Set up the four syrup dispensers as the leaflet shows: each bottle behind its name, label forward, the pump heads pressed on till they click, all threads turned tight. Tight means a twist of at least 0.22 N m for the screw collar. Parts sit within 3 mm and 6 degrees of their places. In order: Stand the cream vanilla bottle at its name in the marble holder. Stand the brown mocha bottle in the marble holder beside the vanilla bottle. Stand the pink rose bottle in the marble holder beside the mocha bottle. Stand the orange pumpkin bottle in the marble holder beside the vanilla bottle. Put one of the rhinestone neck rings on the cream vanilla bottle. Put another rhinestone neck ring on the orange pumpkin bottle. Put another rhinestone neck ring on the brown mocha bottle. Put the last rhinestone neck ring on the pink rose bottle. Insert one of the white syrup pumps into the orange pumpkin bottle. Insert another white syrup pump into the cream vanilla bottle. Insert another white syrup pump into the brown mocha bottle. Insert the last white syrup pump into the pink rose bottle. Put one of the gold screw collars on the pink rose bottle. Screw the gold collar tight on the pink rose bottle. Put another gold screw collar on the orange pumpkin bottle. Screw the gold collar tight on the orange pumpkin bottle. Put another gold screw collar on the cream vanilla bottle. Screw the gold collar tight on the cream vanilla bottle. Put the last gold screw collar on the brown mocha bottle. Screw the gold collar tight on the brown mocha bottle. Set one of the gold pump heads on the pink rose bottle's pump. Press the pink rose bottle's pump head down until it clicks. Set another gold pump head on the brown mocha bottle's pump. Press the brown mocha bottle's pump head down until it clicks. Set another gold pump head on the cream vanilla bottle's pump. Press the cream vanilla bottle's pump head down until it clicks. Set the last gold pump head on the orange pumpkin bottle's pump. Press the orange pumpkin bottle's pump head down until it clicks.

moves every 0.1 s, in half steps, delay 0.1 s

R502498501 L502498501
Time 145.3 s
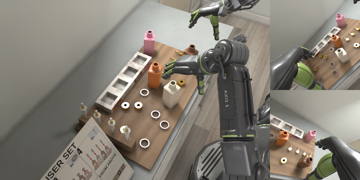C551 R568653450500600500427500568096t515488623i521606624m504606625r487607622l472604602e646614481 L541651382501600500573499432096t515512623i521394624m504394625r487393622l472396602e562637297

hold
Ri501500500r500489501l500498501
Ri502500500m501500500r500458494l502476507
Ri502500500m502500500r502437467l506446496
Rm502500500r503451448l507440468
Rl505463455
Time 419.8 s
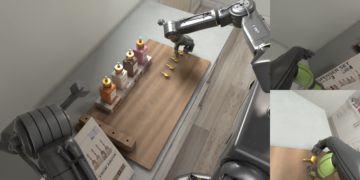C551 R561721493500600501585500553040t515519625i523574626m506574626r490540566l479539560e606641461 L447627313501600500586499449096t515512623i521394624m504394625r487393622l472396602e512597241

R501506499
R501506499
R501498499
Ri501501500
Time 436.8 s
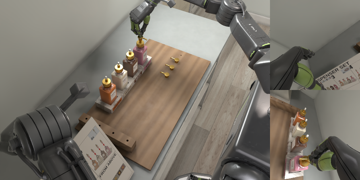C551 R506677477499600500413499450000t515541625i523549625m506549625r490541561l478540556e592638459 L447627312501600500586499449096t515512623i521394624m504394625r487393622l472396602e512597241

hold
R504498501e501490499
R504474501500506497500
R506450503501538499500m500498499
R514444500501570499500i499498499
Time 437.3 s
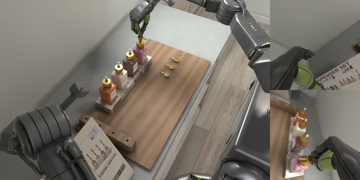C551 R506675477500600499413500451000t515542624i524549625m506549625r490541561l478540556e592635459 L447627313501600500586499449096t515512623i521394624m504394625r487393622l472396602e512597241

R525464496500584500500t501500500i500504501m501505500r500500501
R535494498500586500500t500485501i501516502m500514501r500500502l501499502e574480504
R542524502500586500500t500478500i501524500m500524500l501499503e568488501
R548544502500584500500t500477500i500518500m500519500r500500502
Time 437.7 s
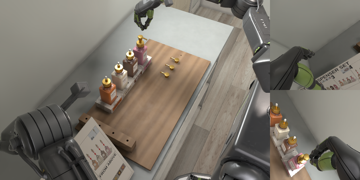C551 R511668478501600500400501508001t515539625i524555626m506555625r490541562l479540556e608630460 L448626313501600500586499449096t515512623i521394624m504394625r487393622l472396602e512597240

R551554501500586500500i499513499m500513500r500500502l500500502
R552558503500588500500m500506500
R555558503500588500500r500500502
R557558501500588500500e496506502
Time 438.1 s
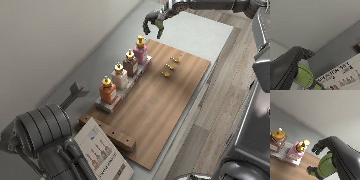C551 R522680478500600500426500567044t515517625i524576626m506576626r490541565l479539559e618632461 L447627313501600500586499449096t515512623i521394624m504394625r487393622l472396602e512597241

R557558504500588500500e482506502
R554558504501588499500e468508502
R555560503500588497500e462512502
R557560501499588499500e465514502
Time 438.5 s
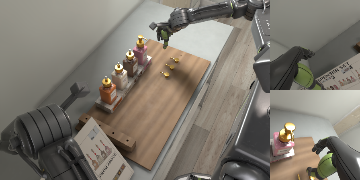C551 R534693479499600500483499599046t515516625i523577626m506577626r491541566l479539560e615634461 L447627313501600500586499449096t515512623i521394624m504394625r487393622l472396602e512597241

R558560503499588499500e460518501
R557558504500586497500
R550550503500576497500
R540538502499562499500
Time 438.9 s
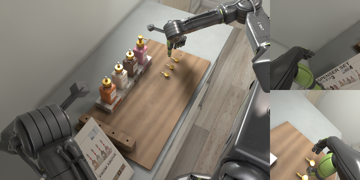C551 R546706480499600500547500588046t515516625i523577626m506577626r491541566l479539560e608638461 L447627313501600500586499449096t515512623i521394624m504394625r487393622l472396602e512597241

R525524499499540499500
R514512500500522500500
R507504498500510500500
hold
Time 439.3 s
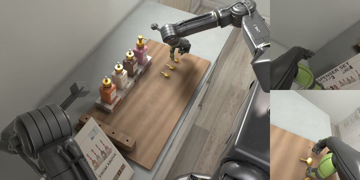C551 R552713480500600500572500569046t515516625i523577626m506577626r491541566l479539560e606641461 L447627313501600500586499449096t515512623i521394624m504394625r487393622l472396602e512597241

hold
R503512500t500505500i500495500m500495500
R504526501i500497499m500498499r500500499
R507530501i500497500m500496500r500499500
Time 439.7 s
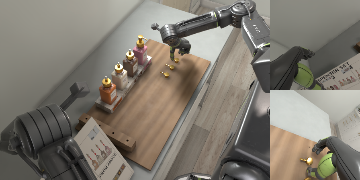C551 R553714480500600500574500567044t515517625i523576626m506576626r491541566l479539560e606642461 L447627313501600500586499449096t515512623i521394624m504394625r487393622l472396602e512597241

R506524500t500504500i500498500m500498500
R504514498t500504500i500496500m500496500
R501502499500498500500t500505500i500495500m500495500
Rt500505500i500495500m500495500e496492502
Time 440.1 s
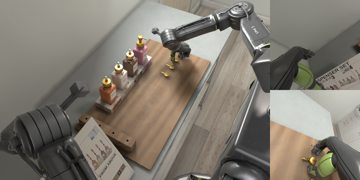C551 R554720480500600500574500567034t515523625i523572625m506572625r491540566l479539560e605644461 L447627313501600500586499449096t515512623i521394624m504394625r487393622l472396602e512597241

R501498499500500500500t500505500i500495500m500495500
Rt500505500i500495500m500495500
Rt500502500i500495500m500495500
Rt500499500i500495500m500495500
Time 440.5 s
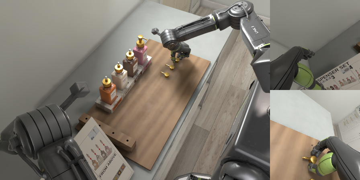C551 R553720480500600500574500568022t515528625i523565625m506565625r491540566l479539560e605643461 L447627313501600500586499449096t515512623i521394624m504394625r487393622l472396602e512597241

Ri500495500m500499500
Ri500494500m500501500
Rt500505499i500499499m500498499
Rt500510498i500498499m500496499r499501499l500500499
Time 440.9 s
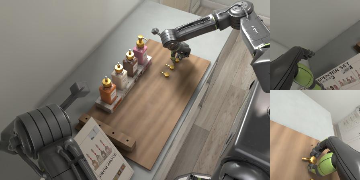C551 R553720480500600500574500567021t515526625i524560626m506563626r491540566l479539560e605643461 L447627313501600500586499449096t515512623i521394624m504394625r487393622l472396602e512597241

R501496499r500500497l500500497
R501484499t501507498i499497499r500500497
R501470499r500500497l501500497
R501466499t501508498i499496498m500495498r500500497l501501498
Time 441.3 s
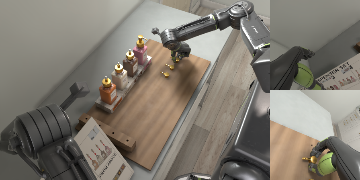C551 R553719480500600500574500568018t515528625i524561626m506563626r490540564l479539557e605643461 L447627313501600500586499449096t515512623i521394624m504394625r487393622l472396602e512597241

R503470500r500500497l501501498
R503482500i499496499r500500497l500500498
Rr500501498l500500498
Rr500501498
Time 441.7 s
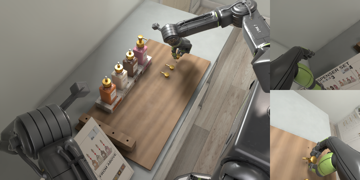C551 R554713480500600500574500567018t515528624i524561625m507562625r490540560l479540554e607641461 L447627313501600500586499449096t515512623i521394624m504394625r487393622l472396602e512597241

Rl500501499
R499494499500496500500t501509498r499501498l500501499
R491480492500478500500l500501499
R481464482500454500500r500501499l500501499
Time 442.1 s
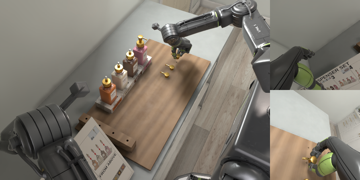C551 R553713480500600500573500568018t515528624i523561625m507562625r490541558l479541553e607641461 L447627313501600500586499449096t515512623i521394624m504394625r487393622l472396602e512597241

R467454471500432500500r500501499
R452450460500418503500t501510498i499495499m499495498l500500499e523474499
R445448456500410503500t501511498m499494498r500501499e521474498
R445446456500410500500i499494498e521480498
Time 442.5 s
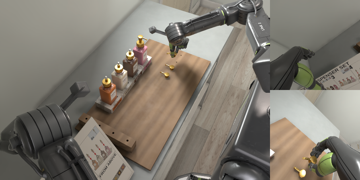C551 R546704475500600500533500594018t515528624i523561626m506562625r490542557l478542552e611637461 L447627313501600500586499449096t515512623i521394624m504394625r487393622l472396602e512597241

R446448458500410500500e524488498
R445448456499410501500e527486498
R446448458499410501500e520488497
R446446455499408501500e514488497
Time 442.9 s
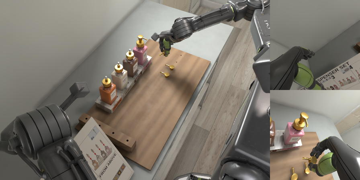C551 R533693465500600500465500594018t515528625i523560625m506562625r490543556l478541551e616633461 L447627313501600500586499449096t515512623i521394624m504394625r487393622l472396602e512597241

R445446456499408501500
R446446458499410501500
R446448458499410501500
R444450461497410503500
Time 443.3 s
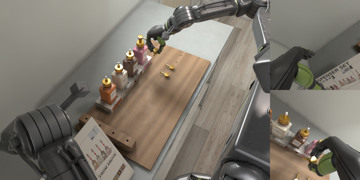C551 R521681456501600501413501549018t515528625i523560625m506562625r490543556l478541551e617630461 L447627313501600500586499449096t515512623i521394624m504394625r487393622l472396602e512597241

R441458475497412503500
R442466489499416501500
R441478507499420501500e414520495
R440488523499424501500e398538489
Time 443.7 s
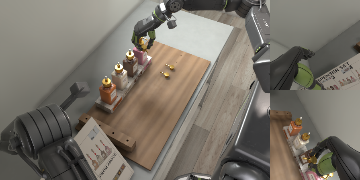C551 R508672450501600501401501484018t515528625i523560625m506562625r490543556l478541551e606630460 L447627313501600500586499449096t515512623i521394624m504394625r487393622l472396602e512597241

R447496527499432501500e396528479
R460500522499446501500
R474496516500464503500
R492498506501484501500
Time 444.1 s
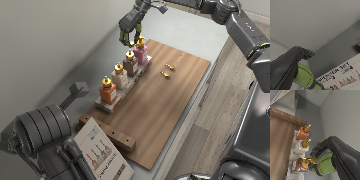C551 R496671455501600499421500438018t515528625i523560625m506561625r490543556l478541551e584635456 L447627313501600500586499449096t515512623i521394624m504394625r487393622l472396602e512597241

hold
hold
R501498501501500501500
hold
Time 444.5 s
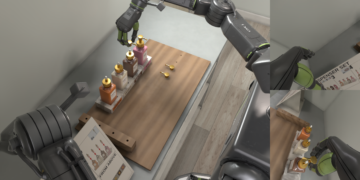C551 R494671456500600500426500433018t515528625i523560625m506561625r490543556l478541551e581635455 L447627313501600500586499449096t515512623i521394624m504394625r487393622l472396602e512597241

R501498499
hold
hold
hold
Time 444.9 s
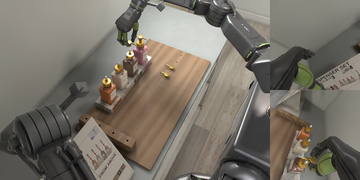C551 R494671456500600500426500433018t515528625i523560625m506561625r490543556l478541551e581635455 L447627313501600500586499449096t515512623i521394624m504394625r487393622l472396602e512597241

Rt501513496m500494497
R503502500500502500500t501518495i499493498m500492496
R504506498501504501500i499492497
R504508498501504501500m500491496
R504508498503504500500
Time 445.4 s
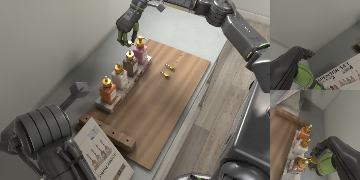C551 R494672456499600501425500434017t515529625i524560625m506562625r490543556l478541551e582635455 L447627313501600500586499449096t515512623i521394624m504394625r487393622l472396602e512597241

R504508498503504500500
R503508497501504501500
R503508497501504501500
R503508497501504501500
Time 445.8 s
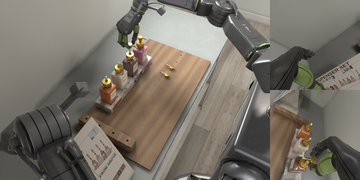C551 R495674456499600502423501436017t515529625i524560625m506561625r490543556l478541551e583636456 L447627313501600500586499449096t515512623i521394624m504394625r487393622l472396602e512597241

R503508500501502501500
R503508500
R503508500
R503508500
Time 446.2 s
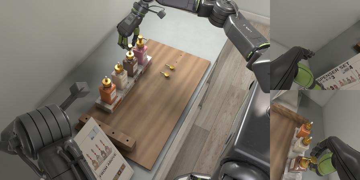C551 R495676456499600503422501437017t515529625i524560625m506561625r490543556l478541551e585637456 L447627313501600500586499449096t515512623i521394624m504394625r487393622l472396602e512597241

R503508500
R503510500
hold
hold
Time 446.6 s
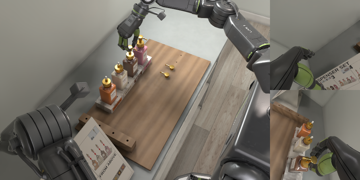C551 R495678455498600503422501437017t515529625i524559625m506561625r490543556l478541551e585638457 L447627313501600500586499449096t515512623i521394624m504394625r487393622l472396602e512597241

hold
R503508500
R501508499
R503508500
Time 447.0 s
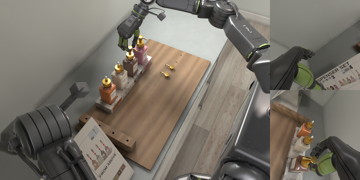C551 R495678455498600503422501437017t515528625i524559625m506561625r490543556l478541551e585638457 L447627313501600500586499449096t515512623i521394624m504394625r487393622l472396602e512597241

R503510500
R503498500500500500500
hold
hold
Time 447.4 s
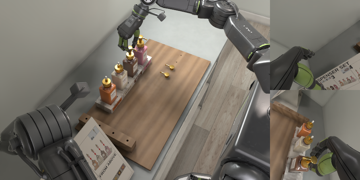C551 R495678455498600503422501437017t515528625i524559625m506561625r490543556l478541551e585639457 L447627313501600500586499449096t515512623i521394624m504394625r487393622l472396602e512597241

hold
hold
hold
Rt501515496i499494499m500493498
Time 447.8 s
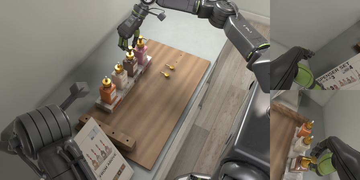C551 R495678455498600503422501437017t515528625i524559625m506561625r490543556l478541551e585639457 L447627313501600500586499449096t515512623i521394624m504394625r487393622l472396602e512597241

Rt500506498i500498499m500497499
Rt500499500i500501500m500501500
Rt500497500i500503500m500503500
Rt500495500i500505500m500505500
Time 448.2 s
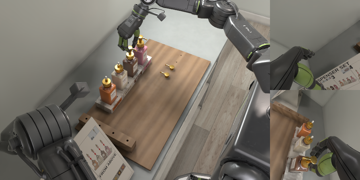C551 R495678455498600503422501437020t515527625i524561625m506563625r490543556l478541551e585639457 L447627313501600500586499449096t515512623i521394624m504394625r487393622l472396602e512597241

Rt500495500i500508500m500507500r500499504l500499503
Rt500498500m500505500
Rr500497504l501497504
Rt500501500r500499505l501499504
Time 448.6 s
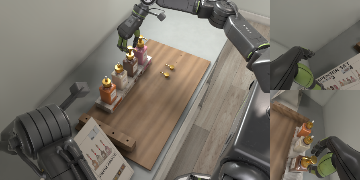C551 R495679456498600503422501437031t515523625i524569625m506569625r490542560l478540554e585639457 L447627313501600500586499449096t515512623i521394624m504394625r487393622l472396602e512597241

Rt500501500r500499505l501499504
Rr500501503
Rr500500502l500500502
R501496499
R501486499
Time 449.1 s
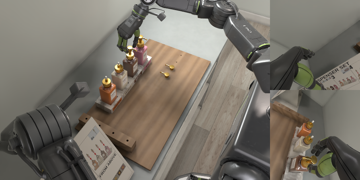C551 R495679455498600503422501437031t515524625i524569625m506570625r490541565l479539559e585639457 L447627313501600500586499449096t515512623i521394624m504394625r487393622l472396602e512597241

R501472501t500506500i500496500m500496500
R500470508497500497500i500495500m500495500
R502476513493500496500t500506500i500495500m500495500
R500486508t500505500i500495500m500495500
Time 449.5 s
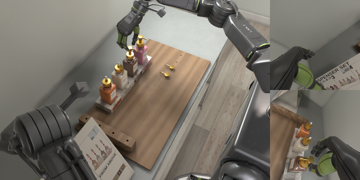C551 R495674456499600502422501437023t515528625i524566625m506566625r490540566l479539559e584637456 L447627313501600500586499449096t515512623i521394624m504394625r487393622l472396602e512597241

Rt500505500i500495500m500495500
R503500500t500505500i500495500m500495500
Rt500505500i500495500m500495500
R504502498t500505500i500495500m500495500
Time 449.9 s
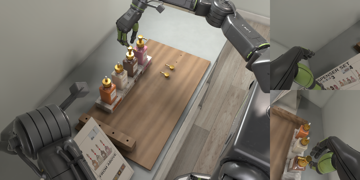C551 R494673457500600500422500437011t515534625i524560625m506560625r490540566l479539559e582636455 L447627313501600500586499449096t515512623i521394624m504394625r487393622l472396602e512597241

R503502500t500505500i500495500m500495500
R503502500t499506500i499494500m500495500
Ri499495500m500495500
R503500500t500506498i499497499m500498499
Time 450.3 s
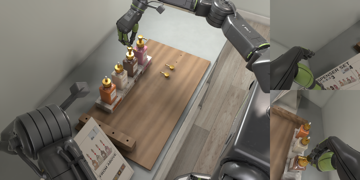C551 R494674457500600500422500437000t515540625i524554626m506554625r490540566l479539559e582637455 L447627313501600500586499449096t515512623i521394624m504394625r487393622l472396602e512597241

Rt501511496i499495498m500495498r500500498l500500498
Rt501513495i499494497m500495497r500500497l501500497
Rt501504499i500498499m500498499
Rr500500497l501501497
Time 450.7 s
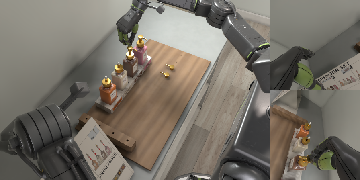C551 R494674457500600500422500437000t515544624i524551625m507552625r490540564l479539558e582637455 L447627313501600500586499449096t515512623i521394624m504394625r487393622l472396602e512597241

R503502500
R503508500t500504499r500501498l500501499
R501512499
R501510499
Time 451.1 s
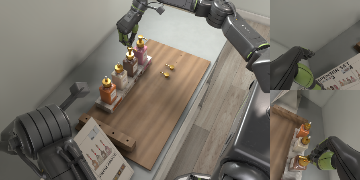C551 R494675457500600500422500437000t515543624i524552625m506552625r491540561l479540555e582638456 L447627313501600500586499449096t515512623i521394624m504394625r487393622l472396602e512597241

R503514500t501510497i498496499m499496498
R501520499t502516494i498493498m499493497r499501499l500500499
R501526499t502518493i498492497m499492496r499501498l500501498
R503528500r500501497
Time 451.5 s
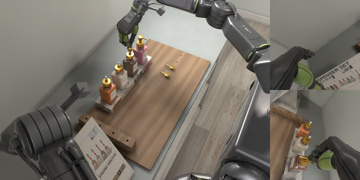C551 R495676457499600500422499437000t514543625i523551625m506551625r490541560l479540555e582638456 L447627312501600500586499449096t515512623i521394624m504394625r487393622l472396602e512597241

R501522501t502515494i498494497m500494497l500501498
Rr500501498
Rt502516493i498493497l500500499
Rl500500499
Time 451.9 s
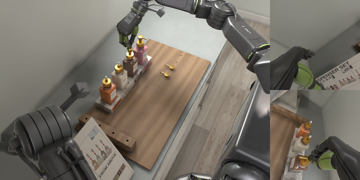C551 R494677457499600500422499437000t514544624i523551625m506551625r490542557l478542552e582639456 L447627312501600500586499449096t515512623i521394624m504394625r487393622l472396602e512597241

R503518500
R503500500
R506478500500504497500
R520458502500532500500m499493496r500500499e541474514
R541450506501564501500e587464525
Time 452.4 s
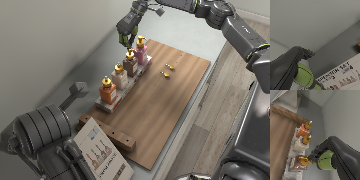C551 R494675457501600500421501438000t515545624i524551625m506551625r490543557l478542551e582638456 L447627313501600500586499449096t515512623i521394624m504394625r487393622l472396602e512597241

R572474511500580500500t501507497i499499499m500500498r500500501l500500501
R592504513499584501500t500488501i501513501m501514501r500499504l501499504
R599520514499584501500t500475501i501522501m501523501r500498508l501498507
R599522514499584499500i501518501m500518501r500499505l500499504
